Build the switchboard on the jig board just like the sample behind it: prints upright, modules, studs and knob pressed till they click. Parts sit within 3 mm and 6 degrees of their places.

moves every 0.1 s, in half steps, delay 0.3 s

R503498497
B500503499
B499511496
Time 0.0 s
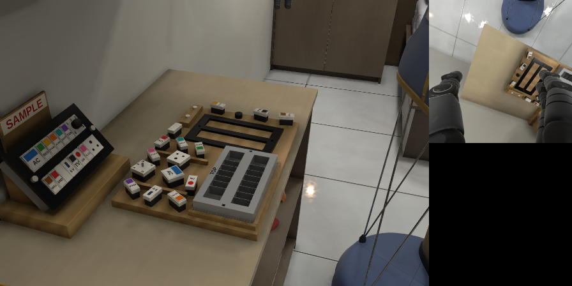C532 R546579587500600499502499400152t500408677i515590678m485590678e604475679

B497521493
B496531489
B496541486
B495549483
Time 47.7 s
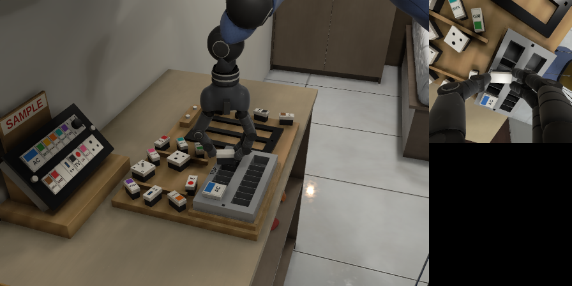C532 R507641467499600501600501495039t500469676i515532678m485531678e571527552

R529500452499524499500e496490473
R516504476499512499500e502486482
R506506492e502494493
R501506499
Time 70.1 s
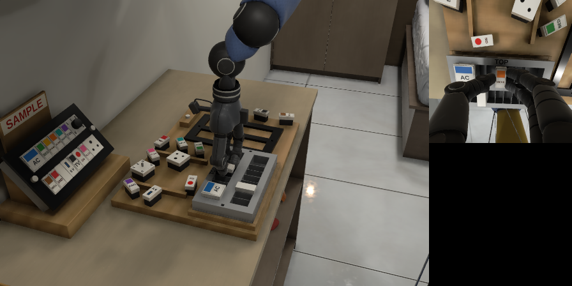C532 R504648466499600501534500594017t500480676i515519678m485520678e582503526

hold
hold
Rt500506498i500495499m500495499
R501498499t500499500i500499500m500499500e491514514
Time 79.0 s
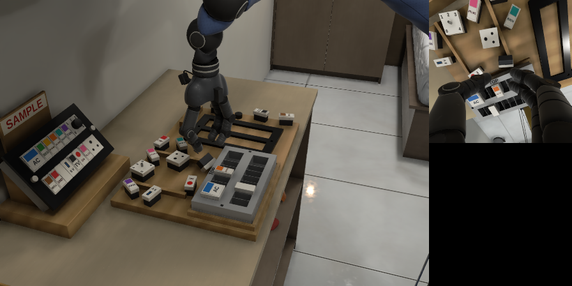C532 R493639479500600500574500567040t500468677i515530678m485530678e570531555

hold
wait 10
R501514499501498501500t500501500i500499500m500499500e499494490
R501530501506494503500t500505499i500497499m500497499e500484477
R498526507513482507500t500501500i500499500m500499500e499478467
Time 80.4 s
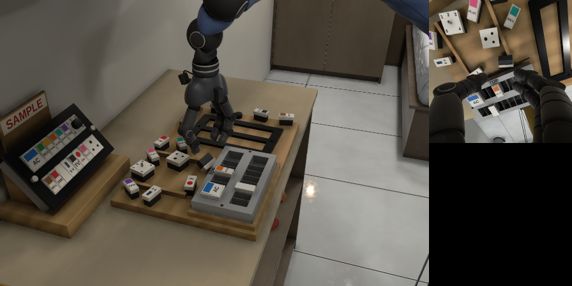C532 R493639479500600500574500567051t500462677i515536678m485536678e570531555

R494514514521470510500t500504499i500497499m500497499
R493504518528462512500t500501500i500499500m500499500
R493500521532460513500t500504500i500497500m500497500
R494498517528466512500t500500501i500500501m500500501
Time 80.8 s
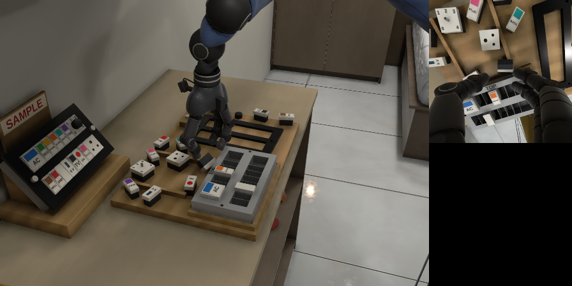C532 R492645481495600508564497577047t500465676i515534678m485535678e570526548

R497498511523476506500
R498504507513486502500t500498500
R501510501504494501500
R501510501
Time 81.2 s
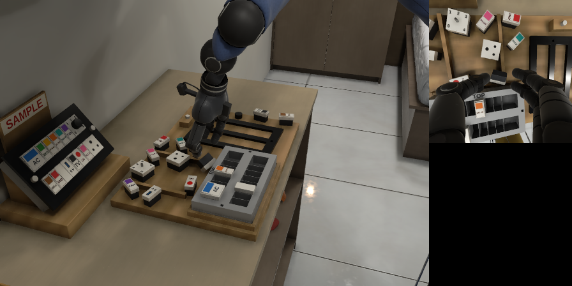C532 R490645485484596524545485588044t500467677i515533678m485533678e571521541

R501504499
hold
hold
hold
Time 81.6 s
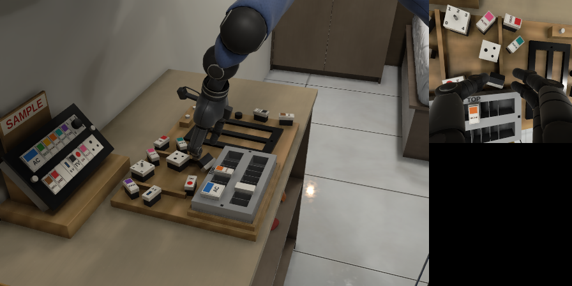C532 R490647486482595527542482589046t500465676i515534678m485534678e570520538

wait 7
R500498500
hold
hold
hold
R501498496503500500500
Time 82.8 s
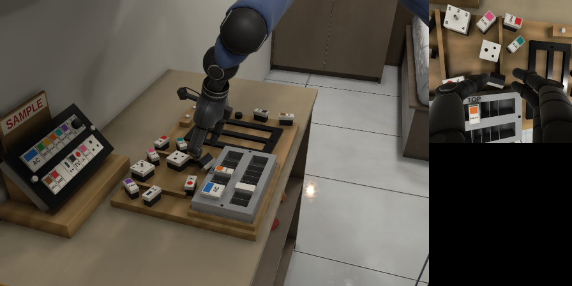C532 R490647486482595527542482589046t500465676i515534678m485534678e570520538

R501502496
R501514499503498500500
R503524500
R501530499501500501500
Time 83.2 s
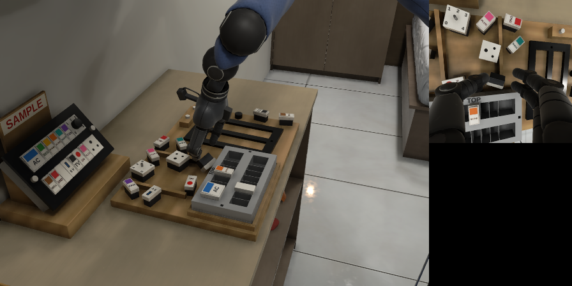C532 R490647486482594528542482589046t500465676i515534678m485534678e570520537

R500530497t500504500i500495500m500495500
R501520496i500494500m500494500e490512496
R503510497t500505500
Rt500505500i500494500m500494500
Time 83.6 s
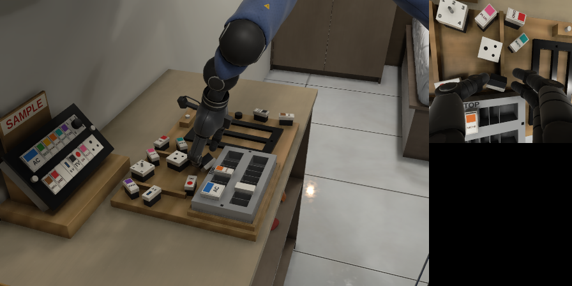C532 R490653487482594529541481589046t500465676i515534678m485534678e568523537

Rt500505500i500495500m500495500
Rt500502499i500498499m500498499
Rt500504498i500498498m500496498
Rt500507497i500497498m500494497
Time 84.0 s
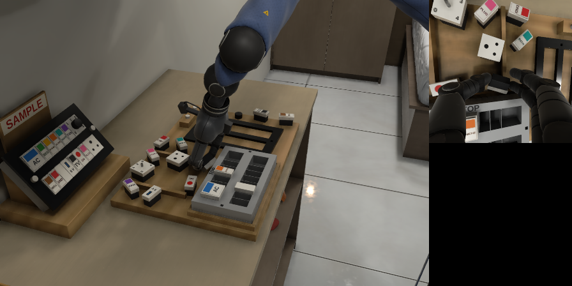C532 R490656486482594529541481589034t500470677i515526678m485528679e567524536

Rt500506498
R501496499t500506499i500497500m500492498
R501488499
R500476497
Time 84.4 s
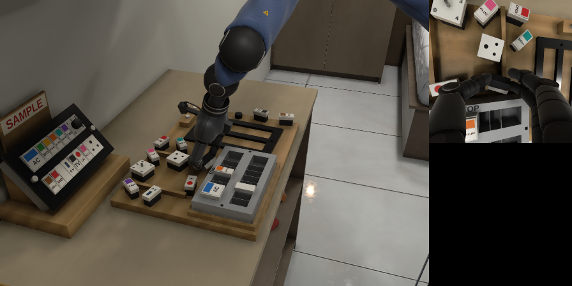C532 R490656486482594529541481589031t500472676i515523677m485528678e567524536

R500464494i500499500
R497456489499498499500
R486456471497494494500
R474464450496492493500
